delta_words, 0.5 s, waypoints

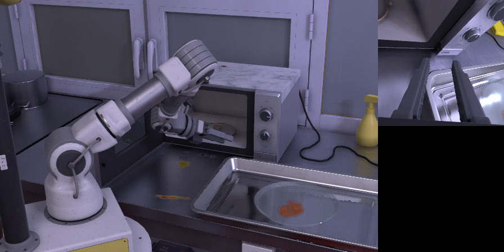R 95 701 1525, 79 48 38, 59 -45 -67, 32. Camera 1611, -1 39 92, 100 3 0

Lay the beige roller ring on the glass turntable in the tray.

R left 21 down 20 away 92 tipaway 21 cw 1 tipleft 6 close 2
